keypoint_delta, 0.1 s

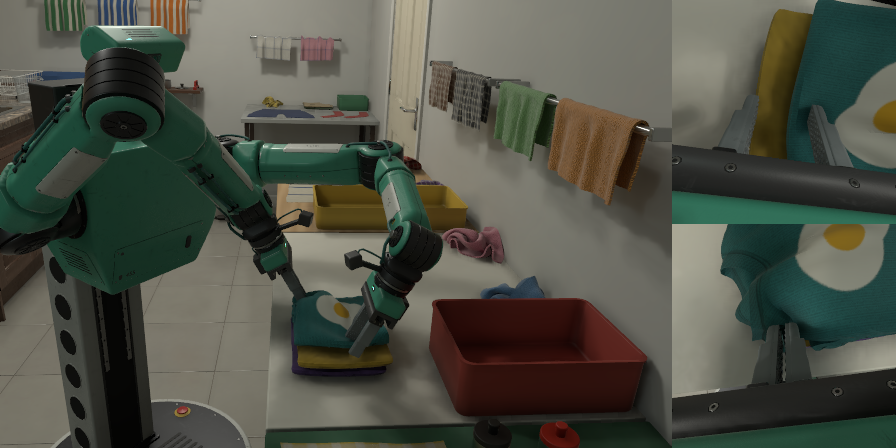R -57 529 1029, 47 88 5, 9 0 -100, 4. L 53 545 877, -46 89 -4, -9 0 100, 46. Base. Camera 610, 1 34 94, 100 -3 0

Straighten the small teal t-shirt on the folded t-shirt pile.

R500500500500500504501500495 L501501492501500494500500503 B500500500
